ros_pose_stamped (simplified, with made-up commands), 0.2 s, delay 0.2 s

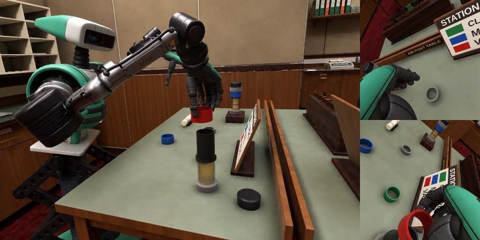R 499 -379 1033, 0 0 -100, 50 87 0, 52, tips 15 12 124, 21 78 126, 4 80 125, -13 73 121, -28 75 109. L 487 12 1068, 0 0 -100, -100 0 0, 96, tips 15 12 123, 21 -106 124, 4 -106 125, -13 -107 122, -28 -104 102. Base. Camera 398 -954 1171, 8 96 -27, 99 -10 -6
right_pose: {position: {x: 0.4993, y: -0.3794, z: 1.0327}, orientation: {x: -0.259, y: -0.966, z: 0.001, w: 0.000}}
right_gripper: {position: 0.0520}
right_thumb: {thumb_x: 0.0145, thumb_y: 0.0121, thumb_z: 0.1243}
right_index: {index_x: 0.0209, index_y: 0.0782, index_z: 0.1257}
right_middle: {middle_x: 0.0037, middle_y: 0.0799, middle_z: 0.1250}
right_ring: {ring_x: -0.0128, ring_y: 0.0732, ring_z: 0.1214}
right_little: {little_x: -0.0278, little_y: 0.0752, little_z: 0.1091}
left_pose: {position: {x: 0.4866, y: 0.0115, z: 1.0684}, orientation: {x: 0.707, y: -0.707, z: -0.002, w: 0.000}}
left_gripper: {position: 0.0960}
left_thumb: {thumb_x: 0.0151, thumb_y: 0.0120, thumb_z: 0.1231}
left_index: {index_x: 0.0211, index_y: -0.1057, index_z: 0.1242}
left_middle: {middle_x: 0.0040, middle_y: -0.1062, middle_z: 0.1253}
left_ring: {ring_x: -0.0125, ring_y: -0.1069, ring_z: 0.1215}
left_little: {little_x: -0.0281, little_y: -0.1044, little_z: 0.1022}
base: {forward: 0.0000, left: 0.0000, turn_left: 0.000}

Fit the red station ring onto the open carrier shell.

right_pose: {position: {x: 0.4979, y: -0.3777, z: 1.0342}, orientation: {x: -0.259, y: -0.966, z: 0.002, w: -0.001}}
right_gripper: {position: 0.0375}
right_thumb: {thumb_x: 0.0145, thumb_y: 0.0243, thumb_z: 0.1233}
right_index: {index_x: 0.0203, index_y: 0.0715, index_z: 0.1242}
right_middle: {middle_x: 0.0040, middle_y: 0.0750, middle_z: 0.1242}
right_ring: {ring_x: -0.0127, ring_y: 0.0718, ring_z: 0.1210}
right_little: {little_x: -0.0277, little_y: 0.0751, little_z: 0.1091}
left_pose: {position: {x: 0.4850, y: 0.0134, z: 1.0693}, orientation: {x: 0.707, y: -0.707, z: 0.000, w: 0.000}}
base: {forward: 0.0152, left: -0.0105, turn_left: 0.001}
